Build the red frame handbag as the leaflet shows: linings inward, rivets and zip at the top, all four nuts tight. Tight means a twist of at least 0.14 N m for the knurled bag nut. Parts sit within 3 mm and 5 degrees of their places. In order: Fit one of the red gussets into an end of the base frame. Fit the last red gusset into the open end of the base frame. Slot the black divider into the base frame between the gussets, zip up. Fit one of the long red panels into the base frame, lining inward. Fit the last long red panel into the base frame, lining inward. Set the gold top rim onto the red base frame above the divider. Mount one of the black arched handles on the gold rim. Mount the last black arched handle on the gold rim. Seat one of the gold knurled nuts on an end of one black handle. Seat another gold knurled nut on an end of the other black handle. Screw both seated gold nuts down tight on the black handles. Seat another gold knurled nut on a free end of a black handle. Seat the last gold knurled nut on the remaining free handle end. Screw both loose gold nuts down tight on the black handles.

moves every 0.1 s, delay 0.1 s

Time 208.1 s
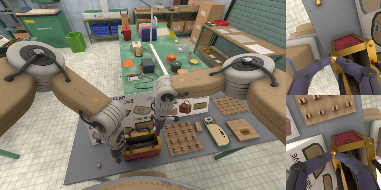C548 R522643313500600500467500406004t500490643i500511645e567547304 L478644285500600500532500595008t500513645i500488646e442538303 E500548

R500502499500556499500t500498501i500495498 L500500499500556500500
R500502500500536500500 L500500499500535500500t500479490i500533481
L500501499500514500500t500485493i500527486
R501502500t500500501i500495499 L500502500t500489496i500520491
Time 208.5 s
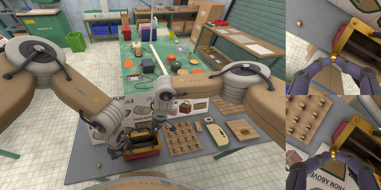C548 R521643313500600500424500435006t500488644i500511645e568550304 L478643285500600500576500565004t500511644i500490645e443536303 E500548

Lt500493498i500514494
Ri500496499 Lt500496499i500509497
Rt500499500i500498499 Lt500498499i500503499
R500501499i500501500 L500501500t500500499i500499500
Rt500496500i500503500 Lt500503500i500498500
R500501499500496500500t500495500i500503500 L500501499500495500500t500504500i500497500
